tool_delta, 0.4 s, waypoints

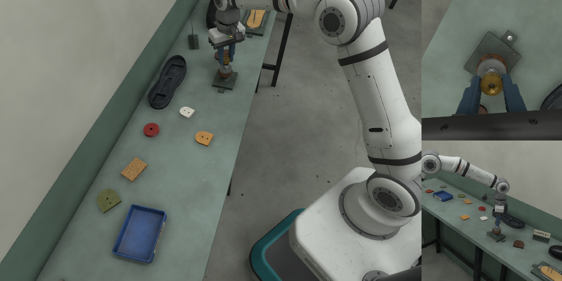R 46 634 782, 0 100 0, -91 0 -42, 28. Camera 736, -1 82 57, 100 1 0

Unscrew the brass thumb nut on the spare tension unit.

R501501500500500513515
